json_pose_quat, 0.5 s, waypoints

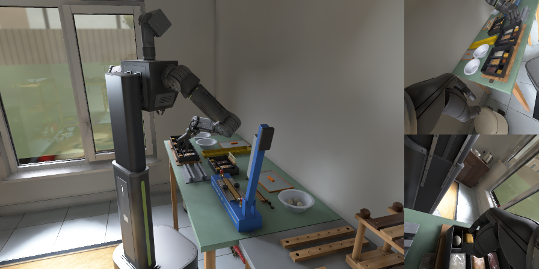R 227 -46 76, 1 0 -100, -50 87 0, 13, tips 12 22 104, 13 58 105, 5 37 62, -8 34 55, -18 33 50. L 424 442 188, -1 0 -100, -50 86 0, 5, tips 12 -26 104, 13 -52 106, 5 -36 63, -9 -34 55, -18 -33 50. Base. Camera -680 -1140 652, 66 68 -32, 71 -70 -2
{"right": {"position": [0.227, -0.046, 0.076], "rotation": [0.005, -0.257, 0.966, 0.001], "gripper": 0.013, "thumb": [0.012, 0.022, 0.104], "index": [0.013, 0.058, 0.105], "middle": [0.005, 0.037, 0.062], "ring": [-0.008, 0.034, 0.055], "little": [-0.018, 0.033, 0.050]}, "left": {"position": [0.424, 0.442, 0.188], "rotation": [0.003, 0.260, -0.965, -0.001], "gripper": 0.005, "thumb": [0.012, -0.026, 0.104], "index": [0.013, -0.052, 0.106], "middle": [0.005, -0.036, 0.063], "ring": [-0.009, -0.034, 0.055], "little": [-0.018, -0.033, 0.050]}, "base": [0.000, 0.000, 0.000]}

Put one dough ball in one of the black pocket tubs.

{"right": {"position": [0.229, -0.042, 0.091], "rotation": [-0.002, -0.257, 0.966, 0.002], "middle": [0.005, 0.036, 0.062], "little": [-0.018, 0.033, 0.049]}, "left": {"thumb": [0.013, -0.026, 0.104]}}
